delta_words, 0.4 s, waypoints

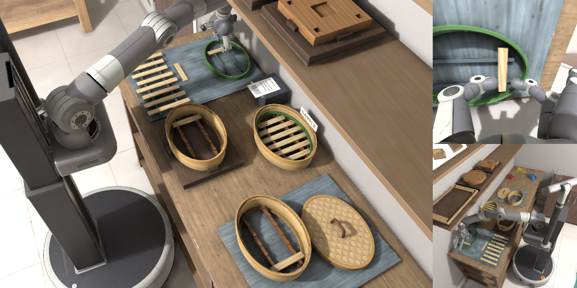R 12 1257 1538, -7 98 16, -41 -17 89, 23, tips 0 -25 158, 30 125 157, 0 22 160, -30 124 157. Base. Camera 2134, 0 79 61, 100 0 0

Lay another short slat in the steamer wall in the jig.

R left 2 down 35 near 1 ccw 1t500500500i500500500m500500500r500499501 B500500500
